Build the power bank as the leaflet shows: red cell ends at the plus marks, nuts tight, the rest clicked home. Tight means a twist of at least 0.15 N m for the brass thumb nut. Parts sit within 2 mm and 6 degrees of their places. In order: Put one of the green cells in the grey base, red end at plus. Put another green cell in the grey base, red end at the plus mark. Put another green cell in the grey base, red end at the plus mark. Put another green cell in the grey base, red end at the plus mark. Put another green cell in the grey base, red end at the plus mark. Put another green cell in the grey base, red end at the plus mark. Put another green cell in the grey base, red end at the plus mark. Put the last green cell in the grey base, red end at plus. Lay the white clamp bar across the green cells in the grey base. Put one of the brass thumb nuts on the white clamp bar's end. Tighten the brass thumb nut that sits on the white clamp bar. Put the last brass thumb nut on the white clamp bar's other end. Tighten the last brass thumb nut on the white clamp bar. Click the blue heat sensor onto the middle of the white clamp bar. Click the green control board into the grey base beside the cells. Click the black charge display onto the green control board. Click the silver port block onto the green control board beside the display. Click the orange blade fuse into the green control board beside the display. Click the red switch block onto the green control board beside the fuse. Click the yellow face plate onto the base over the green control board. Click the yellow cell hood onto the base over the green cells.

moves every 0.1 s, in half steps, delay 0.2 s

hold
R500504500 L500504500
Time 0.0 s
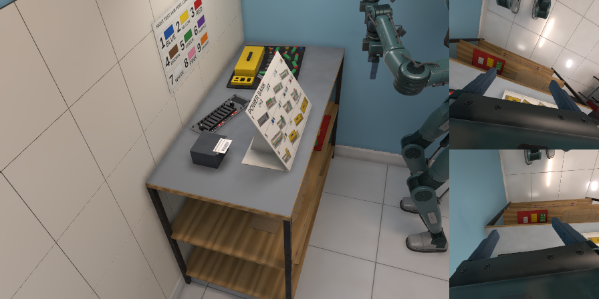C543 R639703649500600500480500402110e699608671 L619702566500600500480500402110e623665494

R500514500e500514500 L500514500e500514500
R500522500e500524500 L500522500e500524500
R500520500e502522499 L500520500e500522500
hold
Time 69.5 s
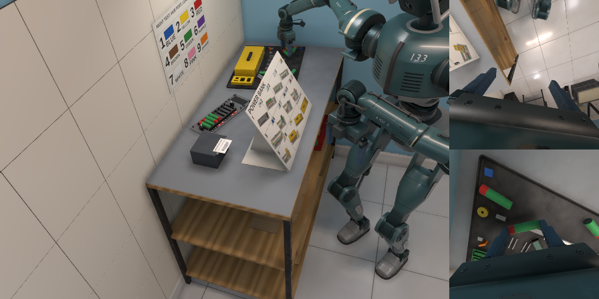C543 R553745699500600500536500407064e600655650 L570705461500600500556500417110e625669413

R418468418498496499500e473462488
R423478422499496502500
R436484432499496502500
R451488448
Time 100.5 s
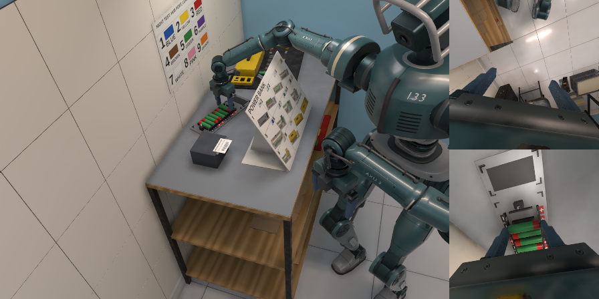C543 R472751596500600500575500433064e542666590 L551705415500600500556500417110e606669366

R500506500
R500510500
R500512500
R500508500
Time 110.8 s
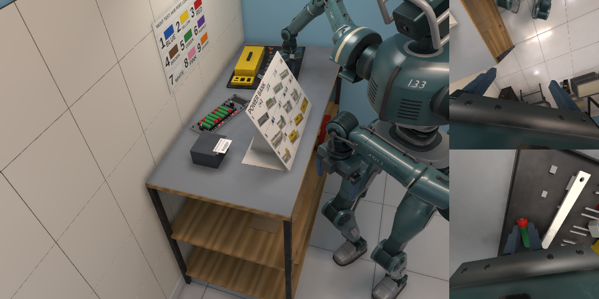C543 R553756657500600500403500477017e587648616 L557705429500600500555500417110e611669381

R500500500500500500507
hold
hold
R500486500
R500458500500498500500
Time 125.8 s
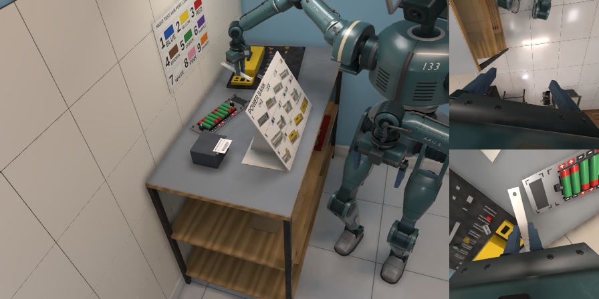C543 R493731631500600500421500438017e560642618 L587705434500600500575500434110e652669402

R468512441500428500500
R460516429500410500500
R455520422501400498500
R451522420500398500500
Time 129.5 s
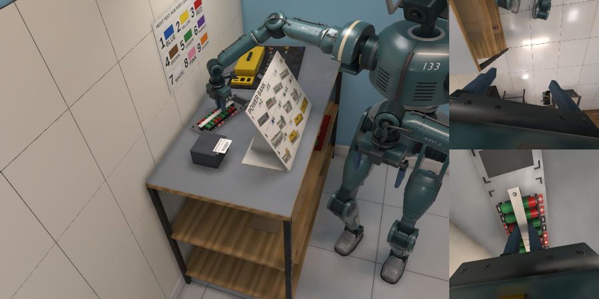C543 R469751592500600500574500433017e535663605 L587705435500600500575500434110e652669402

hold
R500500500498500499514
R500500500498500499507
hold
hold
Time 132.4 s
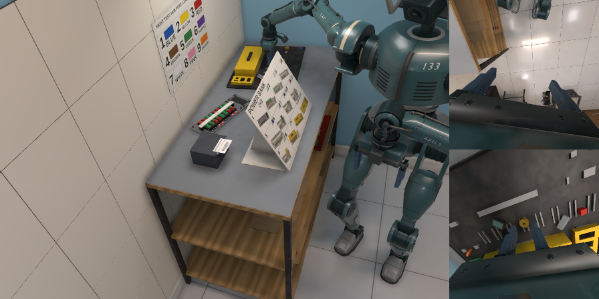C543 R531748677500600499462499407030e575658627 L587705435500600500575500434110e652669402

hold
R497504500500506500500e507510501
R499508502500514500500e507512501
R500508500500516500500e506512502
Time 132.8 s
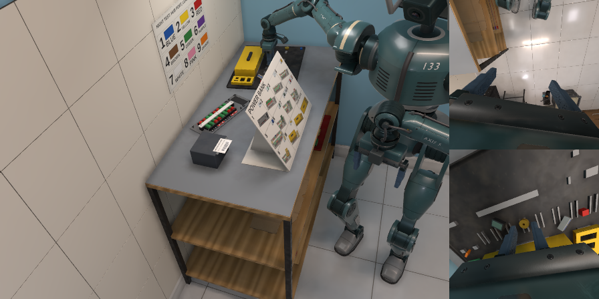C543 R531749677500600500461500408030e576659627 L587705435500600500575500434110e652669402

R500508500500516500500e506508499
R500508500500516500500
R500508500500516500500
R500514500
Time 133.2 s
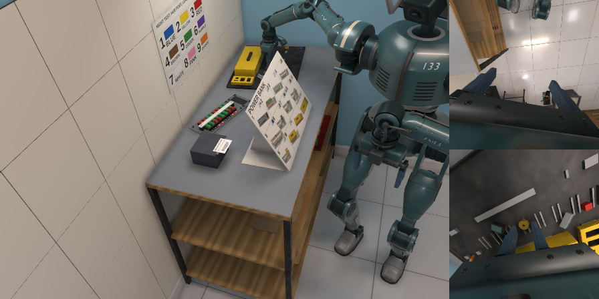C543 R531750677500600500450500413030e576661628 L587705435500600500575500434110e652669402

R500518500
R499516502
R498512499
R500508500e507512501
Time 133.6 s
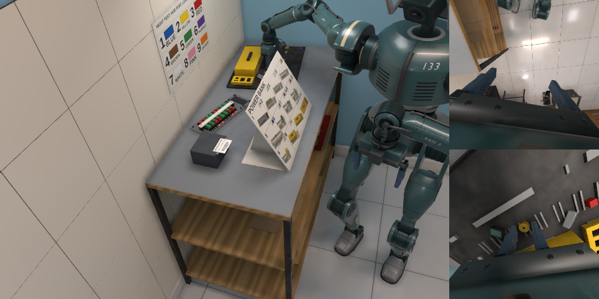C543 R531754677500600500447500415030e576664628 L587705435500600500575500434110e652669402

R500508500e509514502
hold
hold
hold
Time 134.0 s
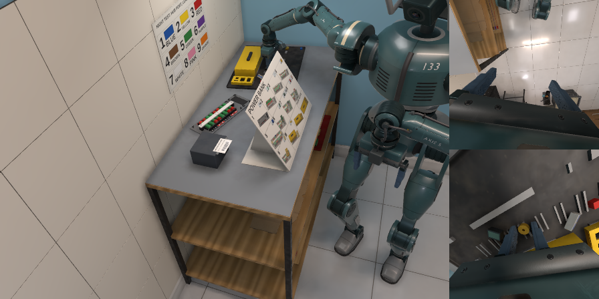C543 R531755677500600500447500415030e576666628 L587705435500600500575500434110e652669402

hold
R500500500500500500484
hold
hold
hold
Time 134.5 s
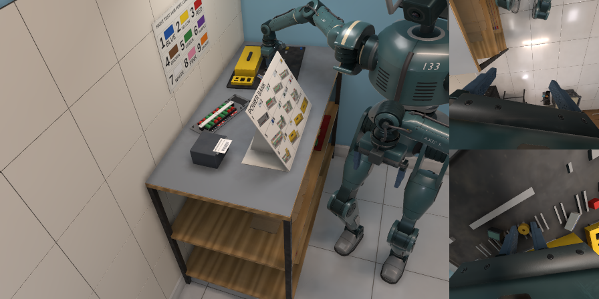C543 R531755677500600500447500415024e577666628 L587705435500600500575500434110e652669402

R500496500
R500474500
R495450496500496500500
R471436482500476500500
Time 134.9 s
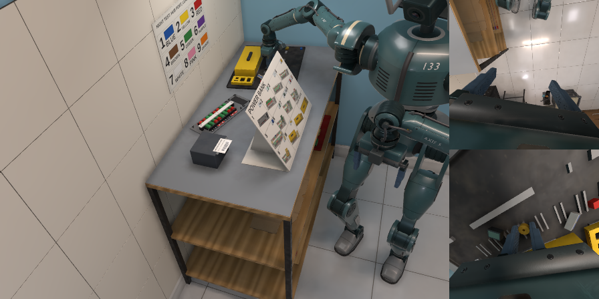C543 R531753677500600500447500415023e577664628 L587705435500600500575500434110e652669402

R440434462500452500500
R413446445500430500500
R399458437500418500500
R404470441500422500500
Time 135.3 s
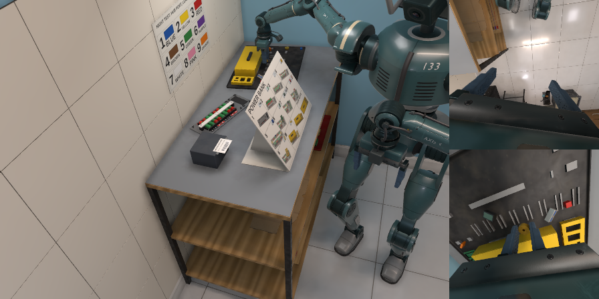C543 R520740670500600500477500403023e574656627 L587705435500600500575500434110e652669402

R415476447500432500500
R431480458500444500500
R450486470500460500500
R474494484500478500500
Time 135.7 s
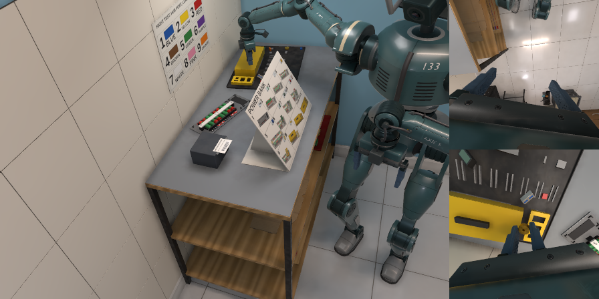C543 R502734659500600500527500404023e564656624 L587705435500600500575500434110e652669402

R491498495
hold
hold
B501501500
B509503500
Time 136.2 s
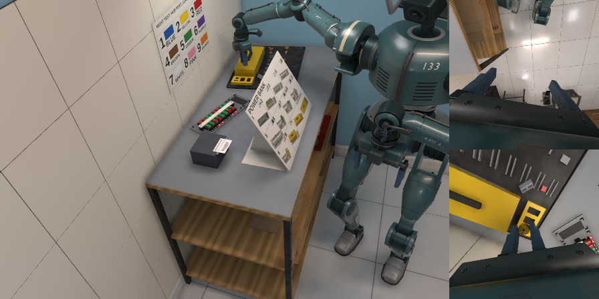C543 R498733657500600500537500407023e562657623 L587705435500600500575500434110e652669402

B522508500
B536513500
B547518500
B552519500
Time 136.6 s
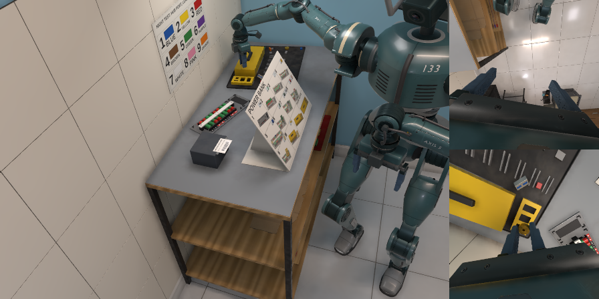C543 R495734649500600500537500407023e559657615 L584705427500600500575500434110e648669394

B551519500
B542516501
B530512501
B514505500
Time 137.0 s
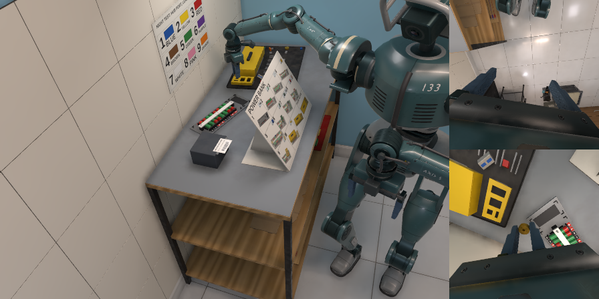C543 R486733627500600500537500407023e551657594 L575706405500600500575500434110e640669373

hold
hold
hold
hold
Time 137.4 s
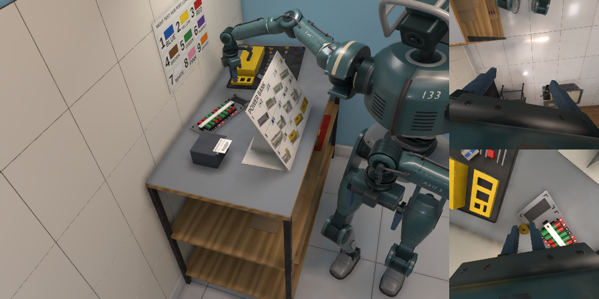C543 R485734624500600500537500407023e549657590 L574705402500600500575500434110e639669369

hold
hold
R485498480500480500500
R467494455500458500500
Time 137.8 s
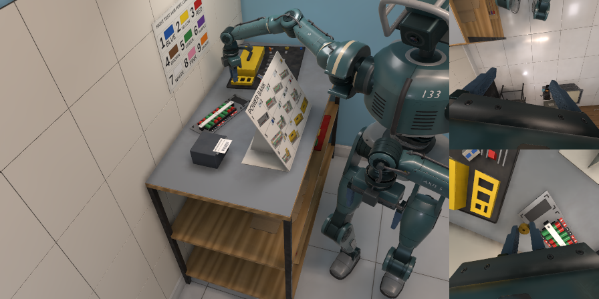C543 R485733624500600500537500407023e549657590 L574705402500600500575500434110e639669370

R447494429501436498500
R434496413500420500500
R425500401500410500500
R423500394500404500500
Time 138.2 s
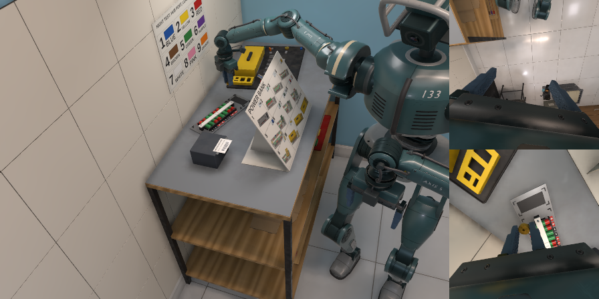C543 R475732610500600500573500431023e544657588 L574705402500600500575500434110e639669369

R424504390500402500500
R427510393500404500500
R430516392500406500500
R433520392500410500500
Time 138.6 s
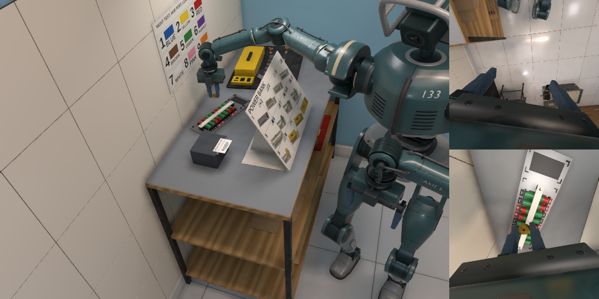C543 R461733590500600500599500487023e535659583 L574705402500600500575500434110e639669369

R443528408500422500500
R457538432500440500500
R476546466500468503500
R492548488500490503500
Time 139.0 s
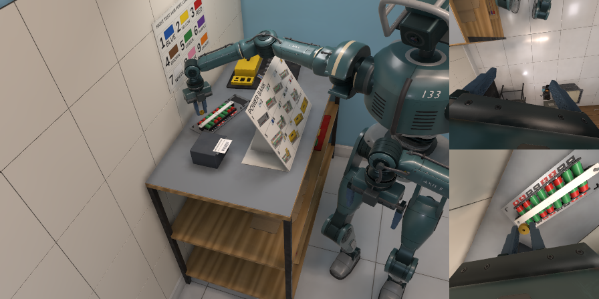C543 R447739568501600500586499551023e520666570 L574705402500600500575500434110e639669369

R500530500
R500510503500500500500
hold
R500500500
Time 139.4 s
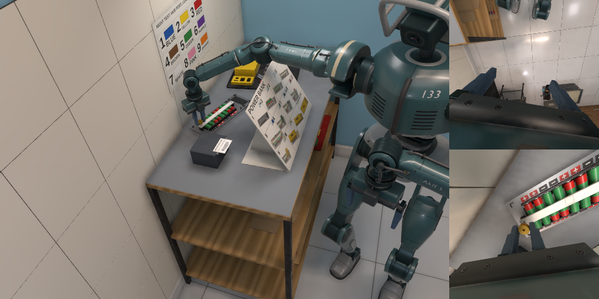C543 R446746567500600500584500555023e518668567 L574705402500600500575500434110e639669369

hold
R502504504493500499500
R502504507488500498500
R501504506491500498500
R500506500
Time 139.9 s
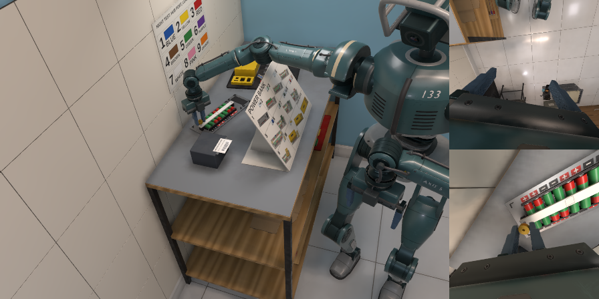C543 R446746567500600497583502555023e518668567 L574705402500600500575500434110e639669369

R501506498
R500504500
R499506502
R499508502
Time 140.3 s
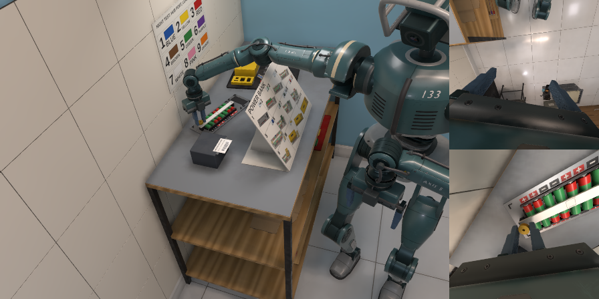C543 R446747567501600494583502555023e517669566 L574705402500600500575500434110e639669369

R499510502
R499512502
hold
hold
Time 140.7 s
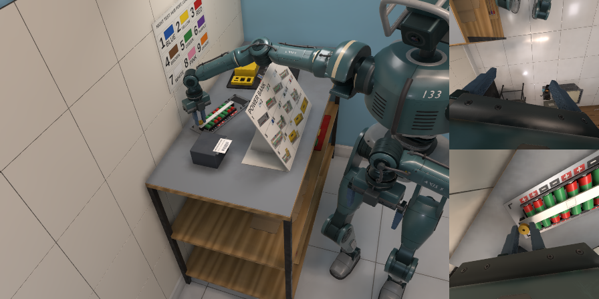C543 R446747567501600494584503555023e517669566 L574705402500600500575500434110e639669369

R500508500497500500500
R500504500496500502500
hold
hold
R500504503
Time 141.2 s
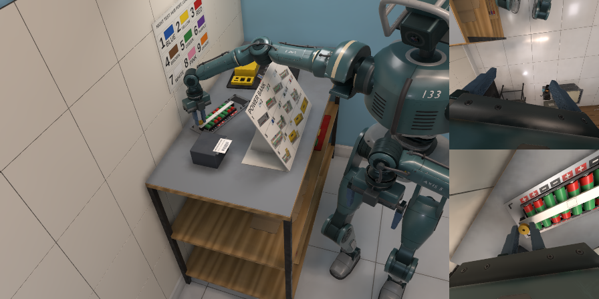C543 R446747567500600492584505555023e518669567 L574705402500600500575500434110e639669369

hold
R500504503500500500500
hold
hold
R500506500
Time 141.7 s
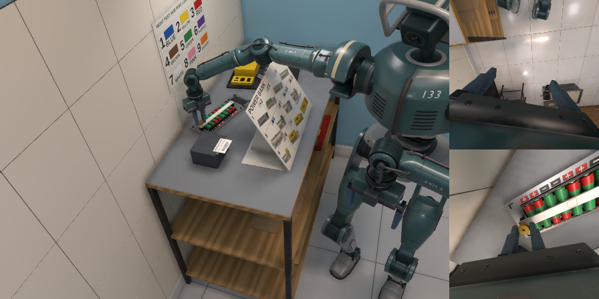C543 R446747567499600491584505555023e518669567 L574705402500600500575500434110e639669369

R500508500
hold
R500510500
R500512500
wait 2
R500508500
R500504500
R502504501
hold
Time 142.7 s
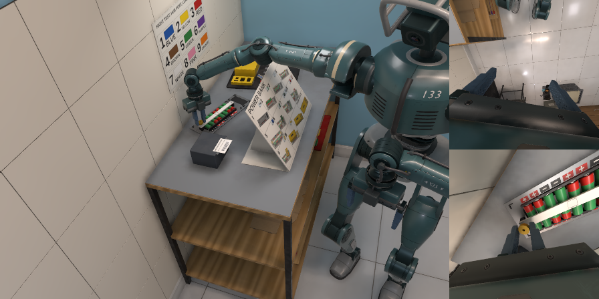C543 R446747567499600491584505555023e517669567 L574705402500600500575500434110e639669369

hold
R502500504
hold
hold
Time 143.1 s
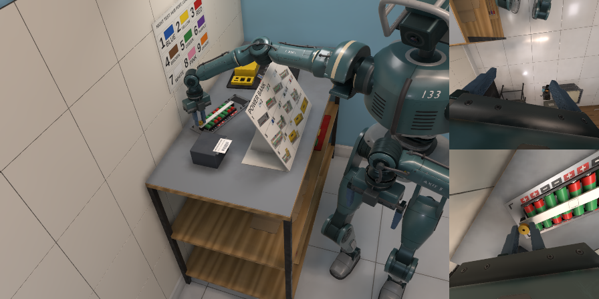C543 R446748567499600491583505555023e517669567 L574705402500600500575500434110e639669369

hold
R503502503
R502504501
R502506501
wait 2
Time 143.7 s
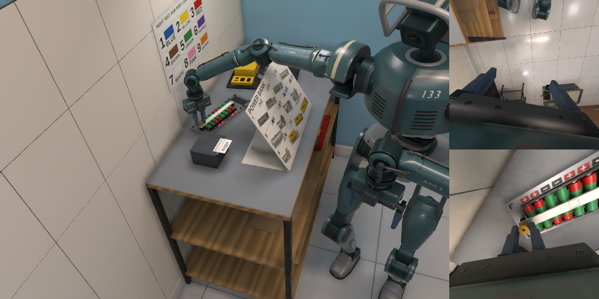C543 R446749567499600492584505555023e517669566 L574705402500600500575500434110e639669369

R502502501499546494500
R502502501499592492500
R502502501500612490500
R502502501500612490500
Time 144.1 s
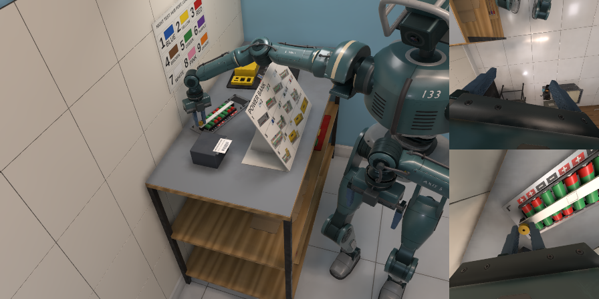C543 R446749567499600491597503525023e517669567 L574705402500600500575500434110e639669369

R502502501499612489500
R502502501499610489500
R502500501499612489500
R500500500500612490500
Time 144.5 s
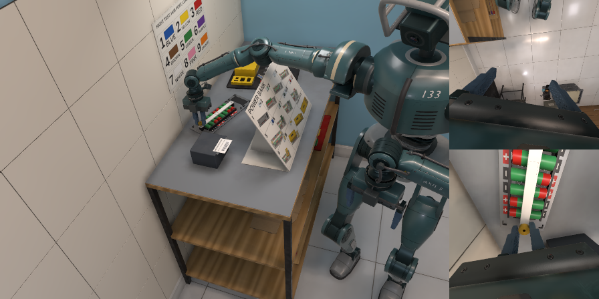C543 R446749567500600491584496446022e517669566 L574705402500600500575500434110e639669369

R500500500499612492500
R500500500499610492500
R500500500499612492500
R500500500499612492500
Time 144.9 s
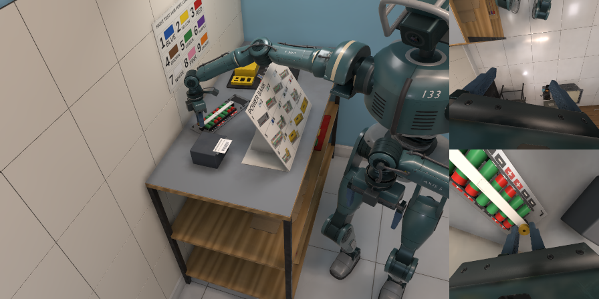C543 R446749567500600492518492402022e517669566 L574705402500600500575500434110e639669369

R499500502498612490500
R499500502498612490500
R499500502499612492500
R499500502499612492500
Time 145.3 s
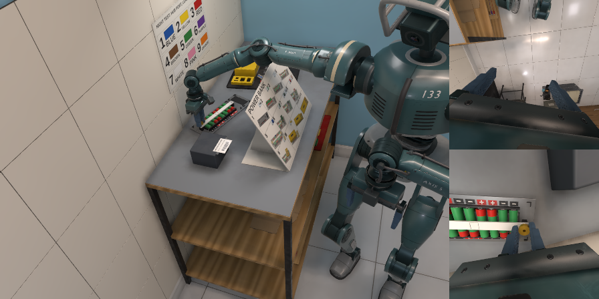C543 R446749567500600491440493420022e517669566 L574705402500600500575500434110e639669369

R500500503499612492500
R500500503499612492500
R500500503499612492500
R500500503500612490500
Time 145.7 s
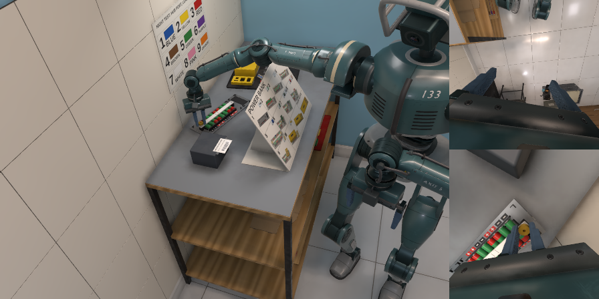C543 R446749567500600491400499490022e517669566 L574705402500600500575500434110e639669369

R500502503500612490500
R500502503499604492515
R500500503499568494506
R502500501
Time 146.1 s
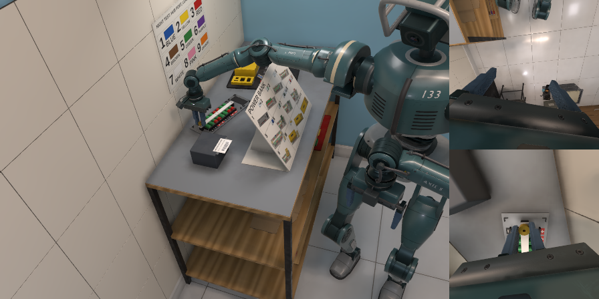C543 R446749567500600491424506565023e517669566 L574705402500600500575500434110e639669369

hold
R500500500502492501500
R500500500502454504500
R500500500499412507500
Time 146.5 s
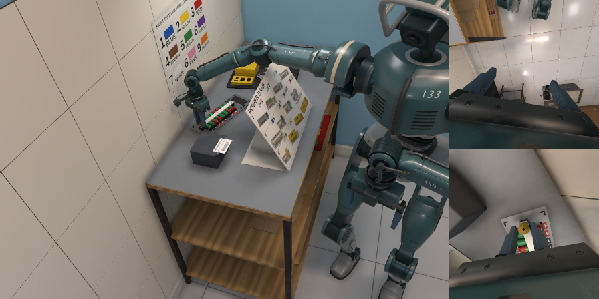C543 R446749567500600492430506572028e517669566 L574705402500600500575500434110e639669369

R500500500501394508500
R500500500501388508500
R500500500501388508500
R498500499500388510500
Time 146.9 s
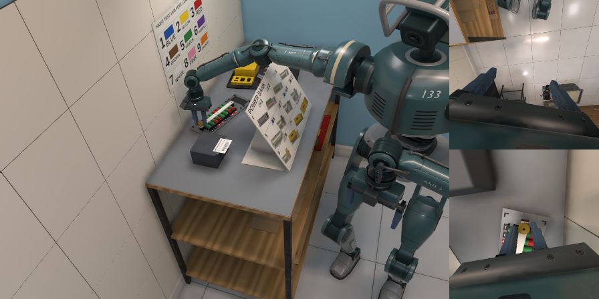C543 R446749568500600492400501509028e517669566 L574705402500600500575500434110e639669369

R500500500500388510500
R500500500501388508500
R500500500501386508500
R500500500501386508500
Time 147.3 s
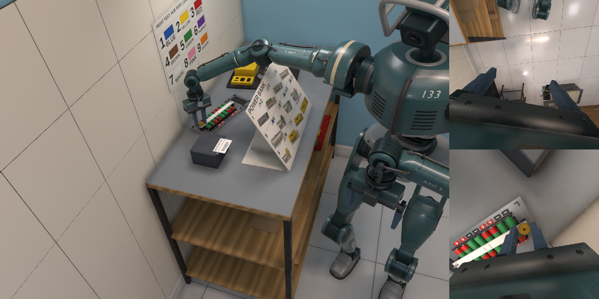C543 R446749567500600491426494433028e517669566 L574705402500600500575500434110e639669369

R500500500501388508500
R500500500500390510500
R500502500500390510500
R500500500502388510500
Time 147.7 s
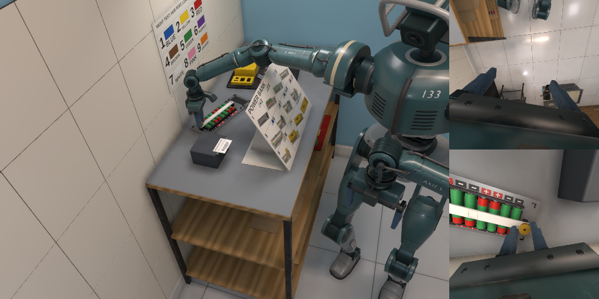C543 R446749567500600491500491400028e517670566 L574705402500600500575500434110e639669369

R500500500502388510500
R500500500501388508500
R500500500501388508500
R500500500501388508500
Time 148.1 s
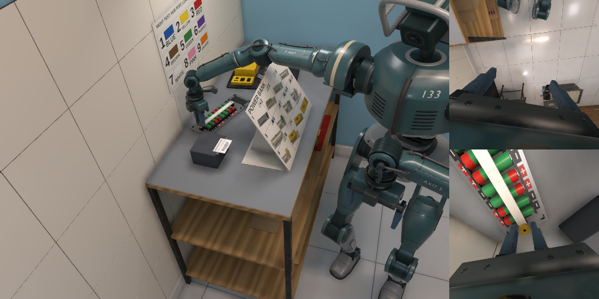C543 R446749567500600492573494432028e517670566 L574705402500600500575500434110e639669369

R500500500500388510500
R500500500500388510500
R500500500501388508500
R500500500501396508500
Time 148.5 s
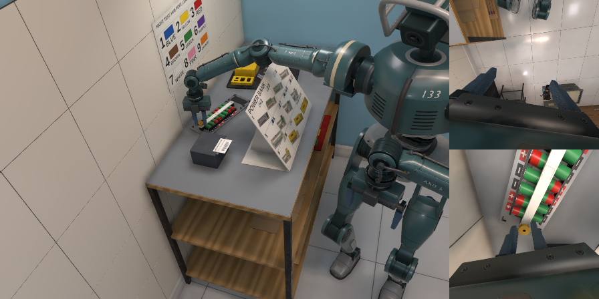C543 R446749567500600491600501508028e517669566 L574705402500600500575500434110e639669369

R500500500501434506500
R500500500500476503500
hold
R500500500500500500500
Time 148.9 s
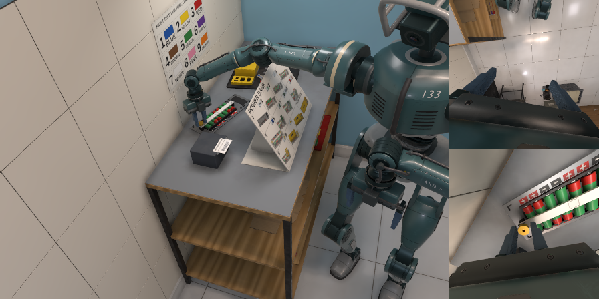C543 R446749567500600492584505554028e517670566 L574705402500600500575500434110e639669369

hold
R500500500500500500486
hold
hold
hold
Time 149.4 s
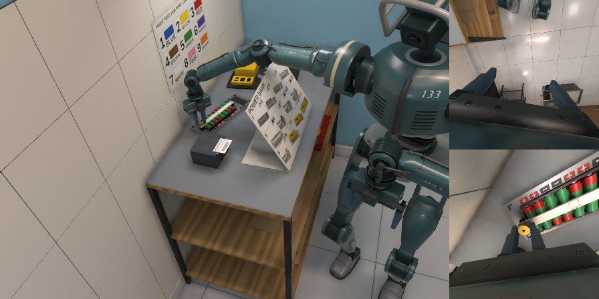C543 R446749567500600492584505555021e517670566 L574705402500600500575500434110e639669369

R502500501500508500500
R502500501501546496500
R502500501499586492504
R502500501498606490500
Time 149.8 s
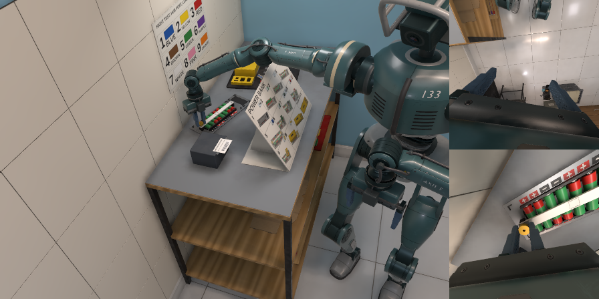C543 R446749567500600492590504542021e517669566 L574705402500600500575500434110e639669369

R502500501500612490500
R502500501500612490500
R500500500499612489500
R500500500499612489500
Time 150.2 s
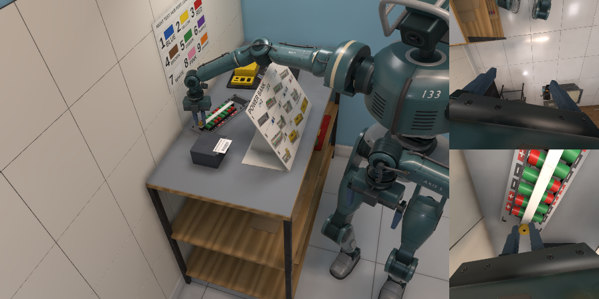C543 R446749567499600492594498465021e518669567 L574705402500600500575500434110e639669369

R500500500499612489500
R500500500498614490500
R500500500498612490500
R499500502498612490500
